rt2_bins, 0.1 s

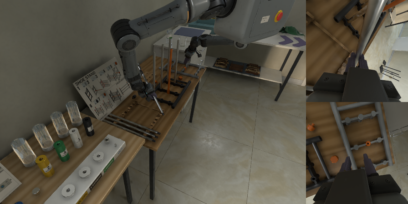R 596 -216 138, 36 -5 -93, 39 -90 19, 40. L 300 320 146, 11 -64 -76, -43 -72 54, 15. Base. Camera -514 846 862, 66 -42 -62, -54 -84 0

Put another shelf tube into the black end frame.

0 128 128 128 128 128 128 147 137 115 136 126 100 118 255 128 128 128
